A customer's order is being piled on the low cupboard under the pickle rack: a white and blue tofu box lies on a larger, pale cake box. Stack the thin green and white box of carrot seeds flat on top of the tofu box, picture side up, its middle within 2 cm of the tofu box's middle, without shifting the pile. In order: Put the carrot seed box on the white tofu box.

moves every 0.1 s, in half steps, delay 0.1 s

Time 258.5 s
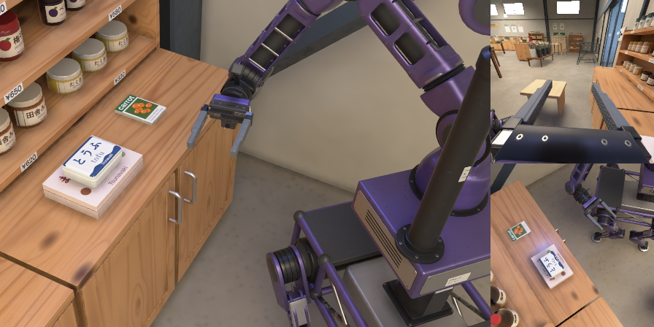C543 R500706475473507404404508528080e564628521

hold
R500500503500502500500
R497502506501504499497
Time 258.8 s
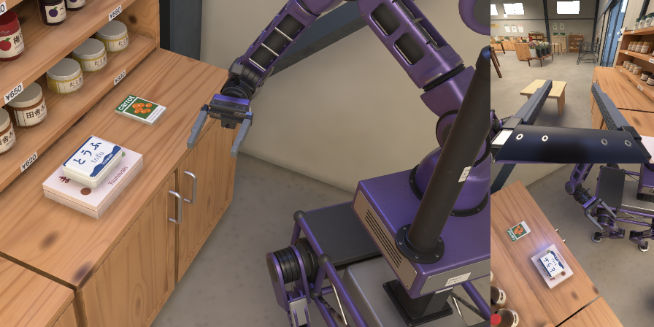C543 R500706475473507404404508528080e564628521

R493502513501506496500
R490504518501510496496
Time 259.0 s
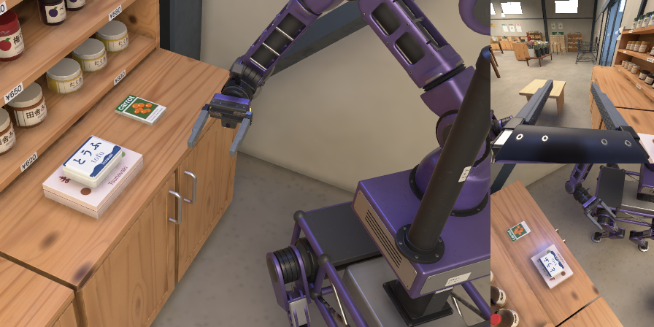C543 R499706476471508405405508529077e564628522

R484506532503518494500
R478508546506526492496
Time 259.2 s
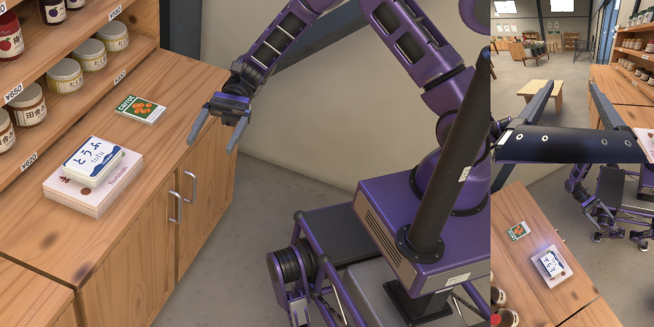C543 R497707480465510407407511536073e566627522

R472512558507530487500
R471514565506532486495
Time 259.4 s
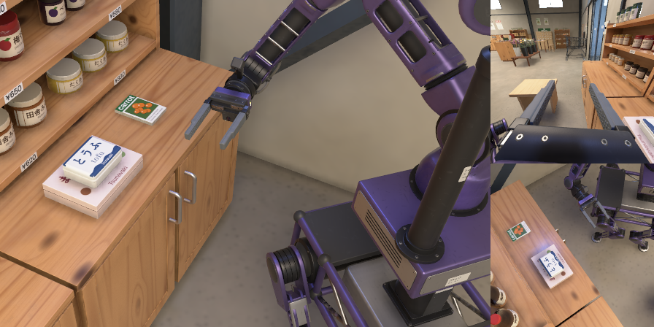C543 R495708484458513410411512544069e567626523

R468516567507534487500
R469516569507536487496
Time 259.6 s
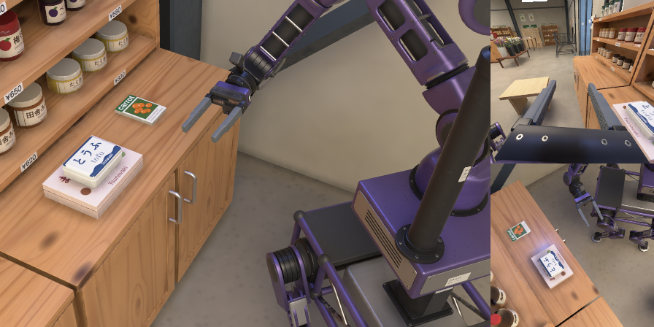C543 R492709492448517416418516555064e568625523

R468518573507536487500
R468518573507534487495
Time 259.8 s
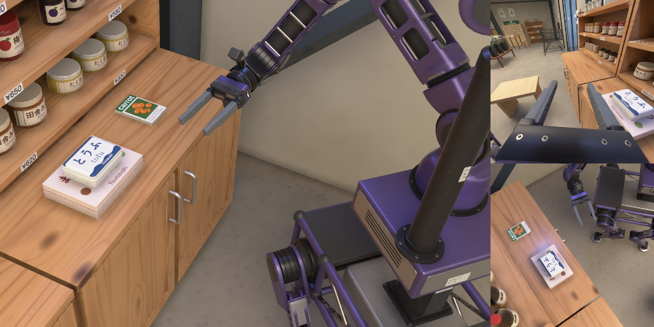C543 R487712501436524427429519568060e571623524

R465518576507534487500e501492496
R466520577507534487495e499494493
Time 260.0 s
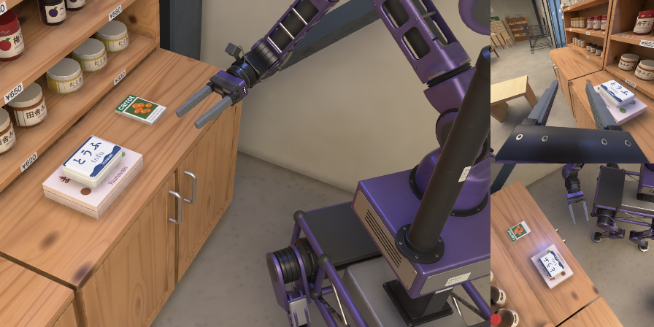C543 R485713507430527434436519575055e571623524

R466522580507534487500
R465522581507534487495
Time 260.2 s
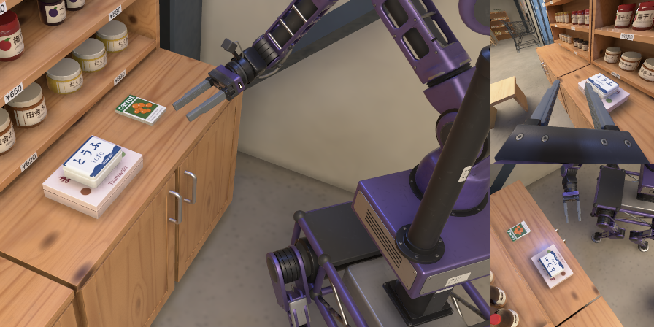C543 R480716518423534446450520584050e571622523

R463524583507536487500
R463528583507536485495
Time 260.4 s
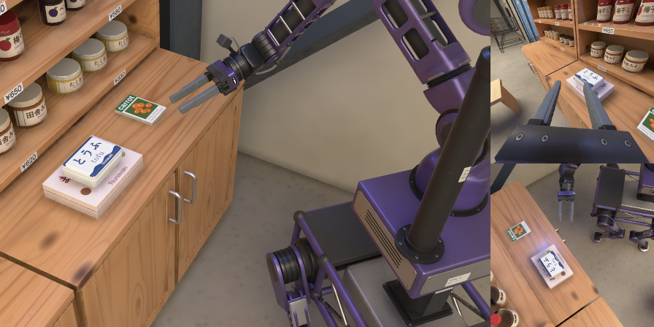C543 R477718525419538454459520589045e571623523

R463530586507534485500
R462530584507534487500
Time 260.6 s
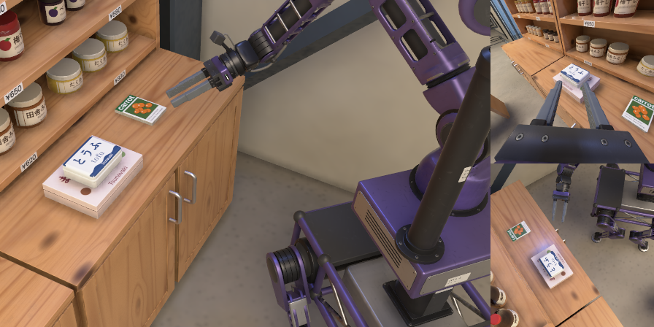C543 R473721534417544466472520594040e570623523

R462532584507536487500
R462534584507534487500e472524494
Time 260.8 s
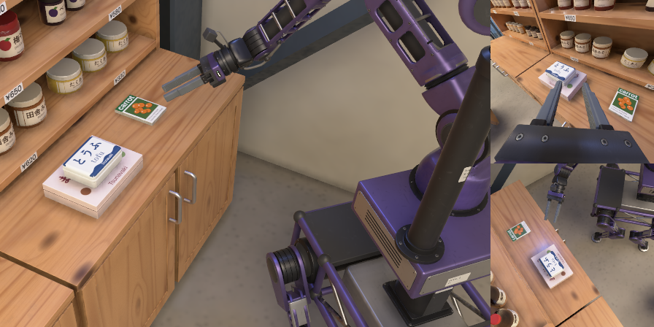C543 R468726546415550481489518598040e567626523

R460536586507534487500
R459542587509536486500
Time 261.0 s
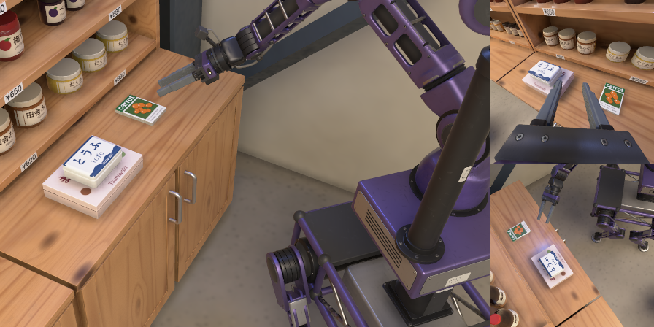C543 R465729553416553490499516599040e566628523

R459544584509536486500
R458548583507534487500
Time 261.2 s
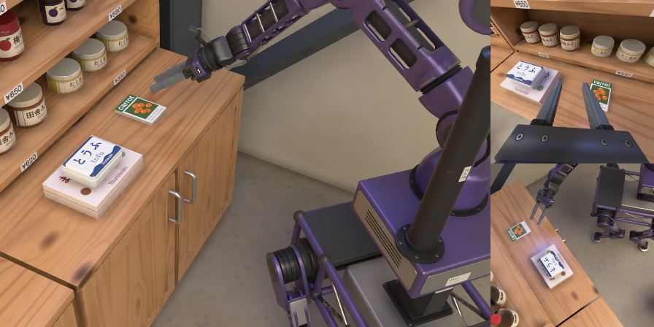C543 R459734565419558506516512598040e560635523

R456554581507534487500
R452560577507534487500
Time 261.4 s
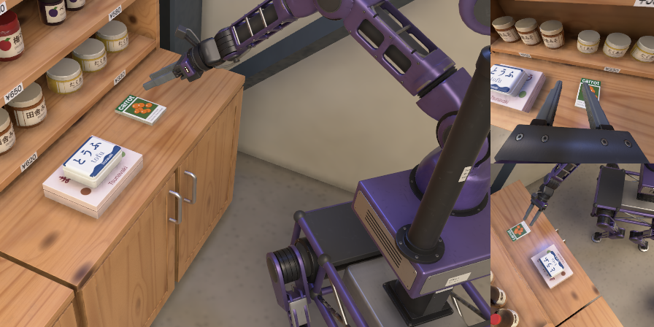C543 R455740574423562517528509596040e556642522

R455560566507530487500
R464554552506526492500
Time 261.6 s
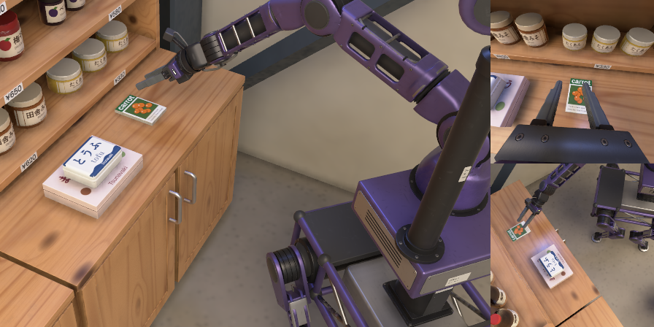C543 R450747581429565527539505592040e551652521

R468548539504522493500
R471544528504516493500
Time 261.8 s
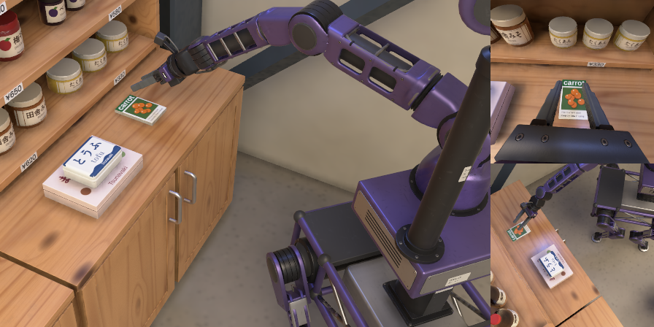C543 R447752586433566534547503588040e546662516

R471536514504510496500
R483526508
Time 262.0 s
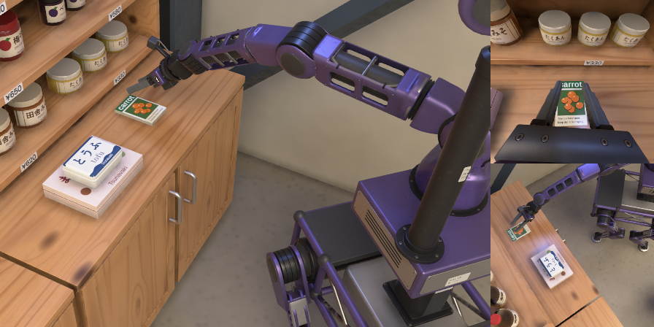C543 R445755587435567536550501587040e544667514

R489518503501502499500
R494508503
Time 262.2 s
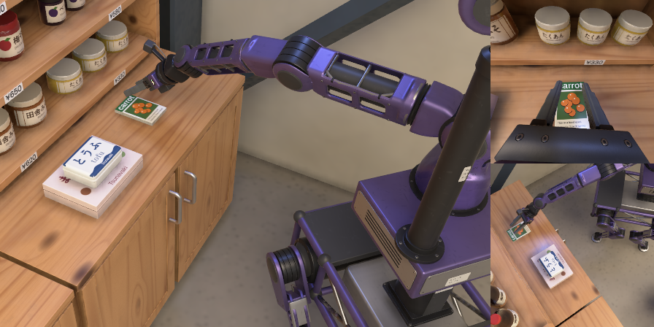C543 R443757588436567538551500586040e542676512

hold
hold
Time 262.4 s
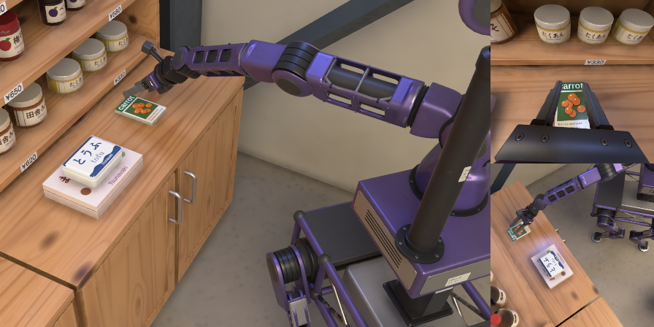C543 R442758588436567538551500586040e542677511

R500500500
hold
R503508500
R506520497
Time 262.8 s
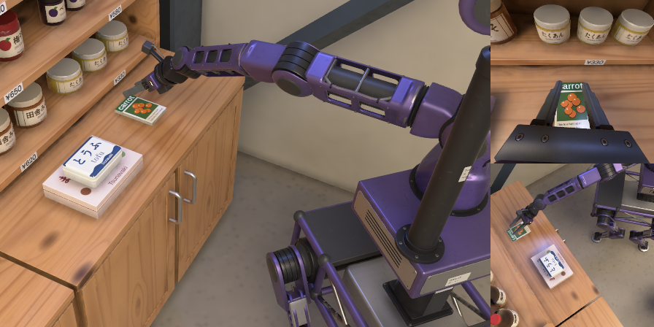C543 R442758588436567538551500586040e542677511

R511538497497500497500
R513550496496500493500
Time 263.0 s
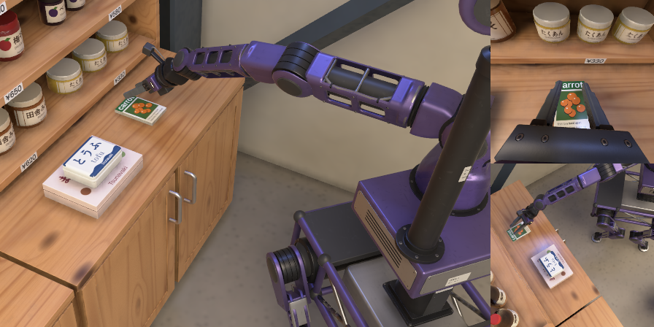C543 R443760588436567538551500586040e543678512

R511546497496500493500
R507532496
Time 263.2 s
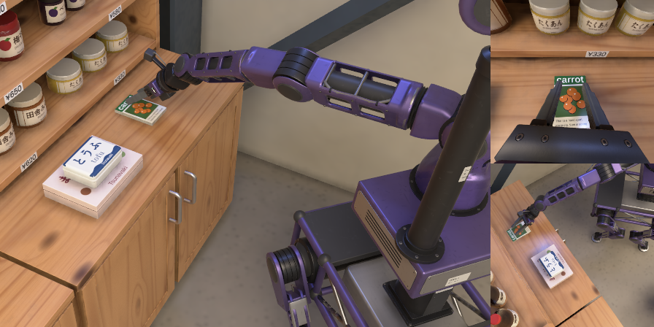C543 R445767588439570537551500586040e544685512

R507522499
R509516497
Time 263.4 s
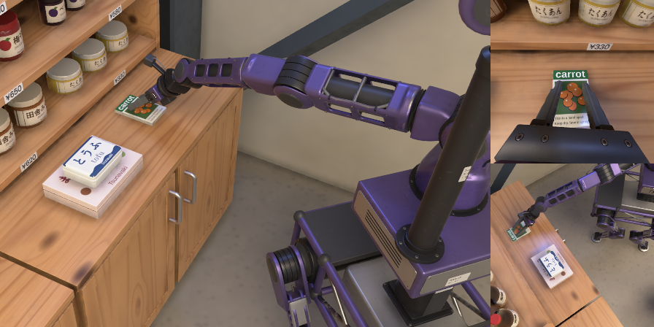C543 R445769587439570536551500586040e544686512

R521514493
R534514486
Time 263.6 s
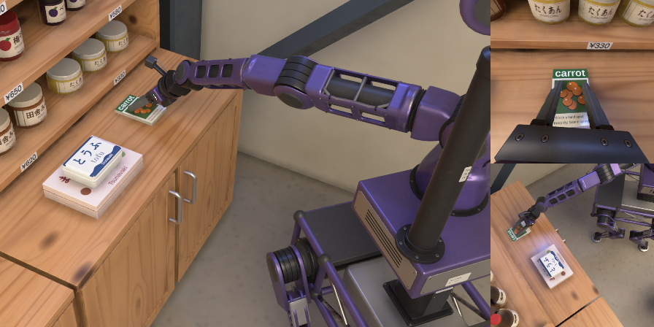C543 R446769587439570537551500586040e544686512

R538516482e505438517
R537514481497500497500e514446526
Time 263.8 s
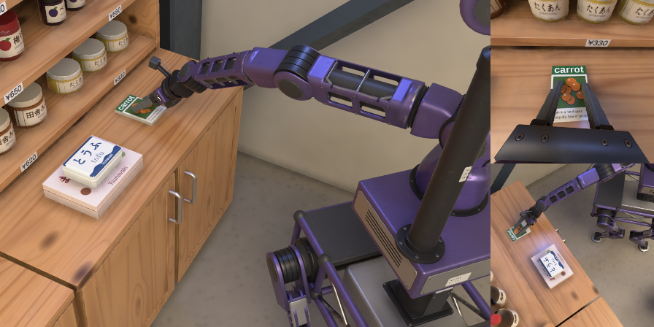C543 R450769586438570537551500586040e544675515

R537514478
R537518472496500496500e508458511
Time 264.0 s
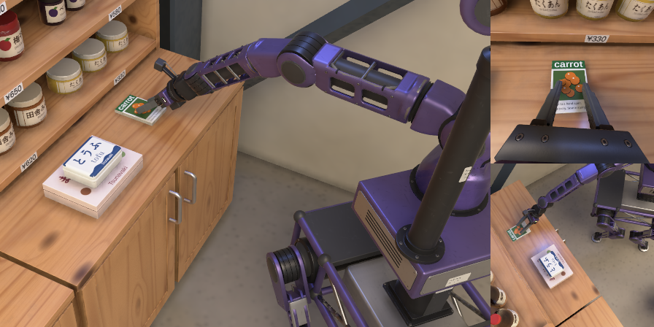C543 R453770585439570537552500586040e547670519

R543516467497500494500
R557516461496500493500
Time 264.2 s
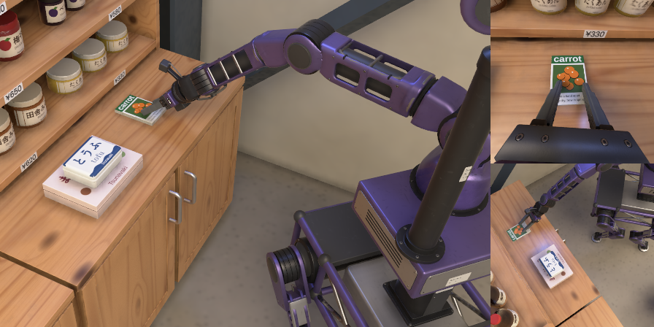C543 R456770583439571537552500585040e547668518

R576518463494502491500
R583516462494504491500e475460446
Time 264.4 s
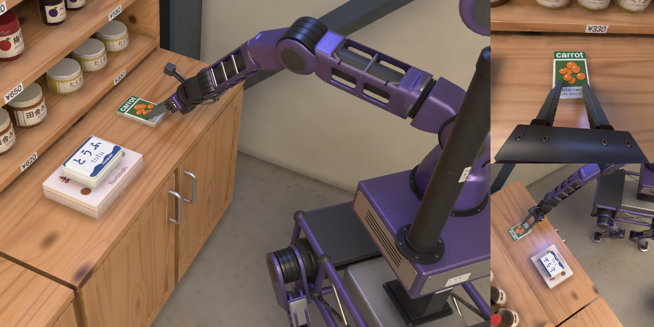C543 R461770580440572536552500586040e543662512

R583516462e477468444
R581518463497502494500
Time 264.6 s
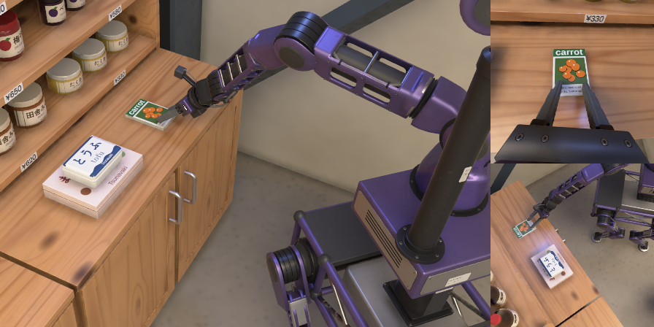C543 R471769575443574536553500585040e539655503

R574516464
R561516471497502494500
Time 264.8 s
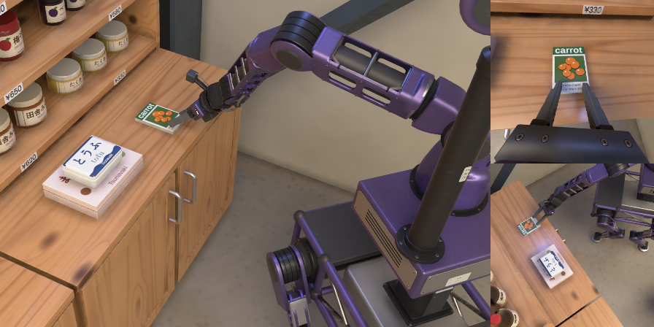C543 R479769572443574536553499585040e538653499

R546516478
R530516485
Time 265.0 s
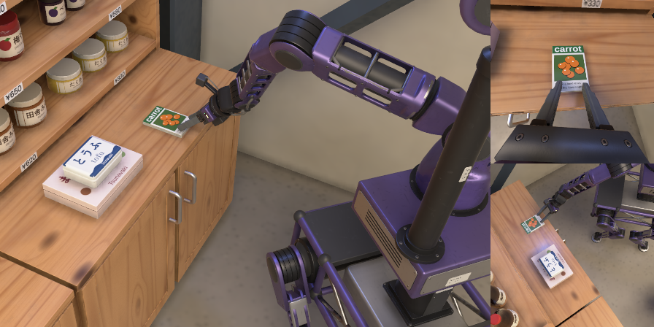C543 R483769570443574536553499585040e537652497

R521516488
hold
